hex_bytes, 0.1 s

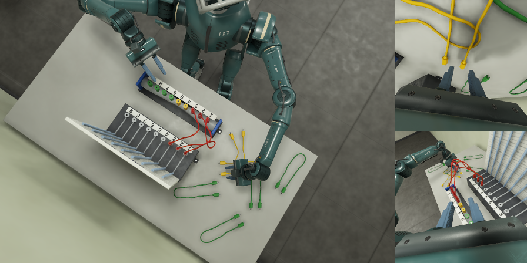R -148 859 325, 47 61 -63, -80 0 -60, 34. L 141 1135 -41, -46 88 -5, 12 0 -99, 34. Base. Camera 1187, 0 99 13, 100 0 0

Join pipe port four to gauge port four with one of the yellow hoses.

800800800800800800B0E80780A846800800800B14800800800
